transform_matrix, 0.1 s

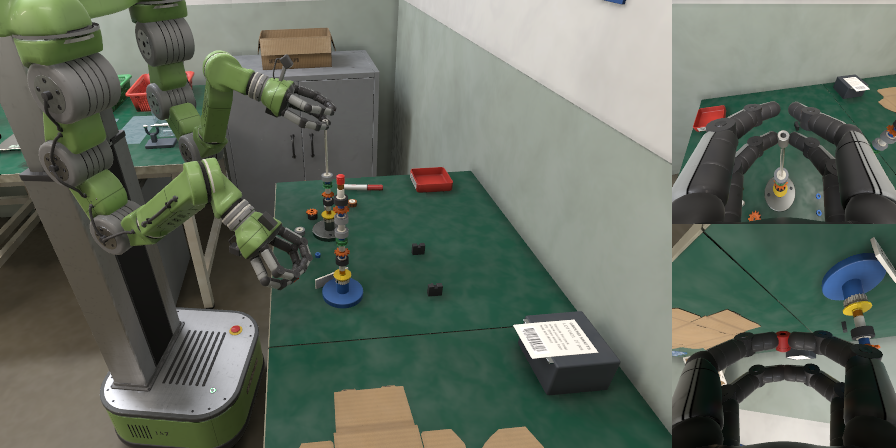R 502 -327 125, 71 -22 -67, 30 95 0, 7, tips 19 -11 130, 18 11 130, -18 5 129, -18 -5 130. L 517 4 321, 92 -6 -38, -7 -100 0, 7, tips 18 12 147, 18 -12 146, -18 -13 147, -18 12 146. Base. Camera 648 -979 678, -10 83 -55, 99 10 -2
right matrix: -0.640 0.297 0.708 0.502 0.201 0.955 -0.218 -0.327 -0.741 0.003 -0.671 0.125; gripper: 0.007; thumb: 0.019 -0.011 0.130; index: 0.018 0.011 0.130; middle: -0.018 0.005 0.129; ring: -0.018 -0.005 0.130
left matrix: 0.377 -0.066 0.924 0.517 -0.023 -0.998 -0.062 0.004 0.926 0.002 -0.378 0.321; gripper: 0.007; thumb: 0.018 0.012 0.147; index: 0.018 -0.012 0.146; middle: -0.018 -0.013 0.147; ring: -0.018 0.012 0.146
base: 0.000 0.000 0.000

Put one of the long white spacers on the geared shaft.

right matrix: -0.640 0.297 0.709 0.502 0.201 0.955 -0.218 -0.327 -0.742 0.003 -0.671 0.125; gripper: 0.000; thumb: 0.018 0.004 0.121; index: 0.017 -0.014 0.108; middle: -0.018 -0.019 0.110; ring: -0.018 0.019 0.111
left matrix: 0.377 -0.066 0.924 0.517 -0.024 -0.998 -0.062 0.004 0.926 0.001 -0.378 0.311; gripper: 0.008; index: 0.018 -0.012 0.147; middle: -0.018 -0.008 0.146; ring: -0.018 0.009 0.145
